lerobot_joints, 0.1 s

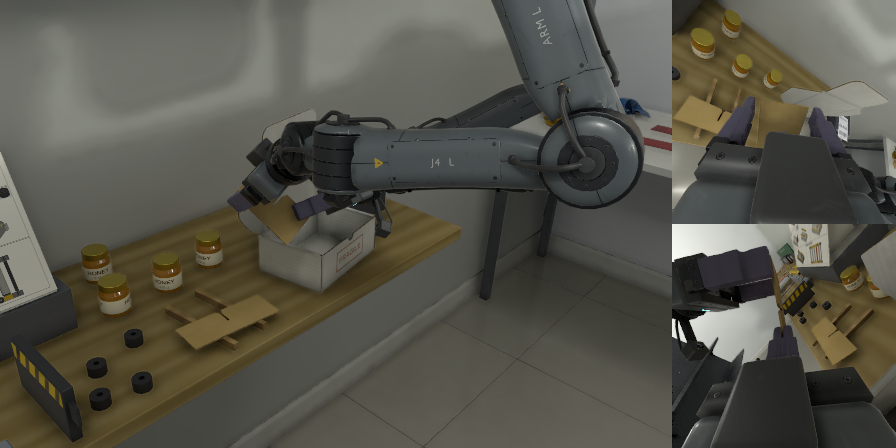R joints -9 5 -35 77 -35 13 21, 306 153 195, 34 93 -10, 75 -33 -57, 1. L joints -38 4 10 123 -33 -26 38, 358 206 250, 75 -33 -57, -7 -90 43, 78. Torso joints 737. Base. Camera -240 935 660, 46 -76 -46, -85 -53 3
{"right_j1.pos": -8.9, "right_j2.pos": 5.2, "right_j3.pos": -35.2, "right_j4.pos": 77.1, "right_j5.pos": -35.0, "right_j6.pos": 13.0, "right_j7.pos": 21.3, "right_grip.pos": 2, "left_j1.pos": -38.2, "left_j2.pos": 3.8, "left_j3.pos": 10.1, "left_j4.pos": 122.6, "left_j5.pos": -33.0, "left_j6.pos": -25.7, "left_j7.pos": 37.8, "left_grip.pos": 83, "t1.pos": 736.6, "forward.pos": 0.0, "left.pos": 0.0, "turn_left.pos": 0.0}

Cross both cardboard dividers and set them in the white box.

{"right_j1.pos": -8.9, "right_j2.pos": 5.2, "right_j3.pos": -35.2, "right_j4.pos": 77.1, "right_j5.pos": -35.0, "right_j6.pos": 13.0, "right_j7.pos": 21.3, "right_grip.pos": 0, "left_j1.pos": -39.1, "left_j2.pos": 4.0, "left_j3.pos": 10.6, "left_j4.pos": 123.5, "left_j5.pos": -33.4, "left_j6.pos": -25.4, "left_j7.pos": 38.4, "left_grip.pos": 83, "t1.pos": 736.6, "forward.pos": -0.1, "left.pos": -0.1, "turn_left.pos": 0.0}
